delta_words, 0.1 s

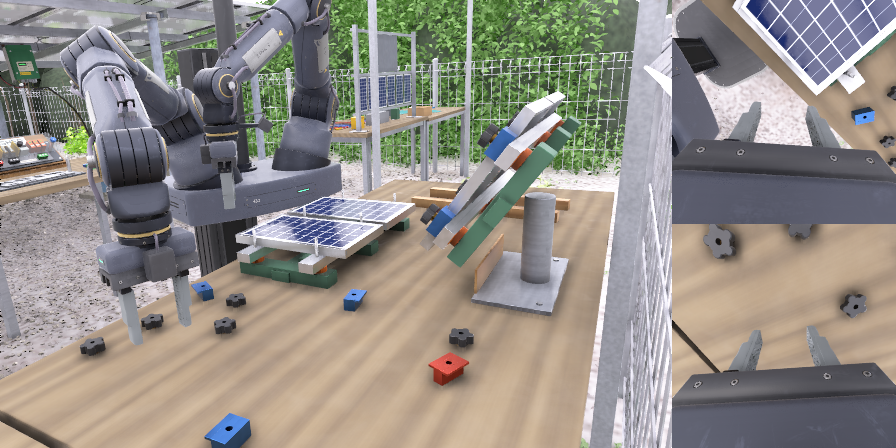R -249 305 595, 0 100 -1, 75 0 66, 56. L -230 232 994, 0 100 0, 17 0 -99, 56. Base. Camera 362, -2 29 96, 100 5 0

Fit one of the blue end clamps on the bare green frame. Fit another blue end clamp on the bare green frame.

R near 1 L near 1 B510439549
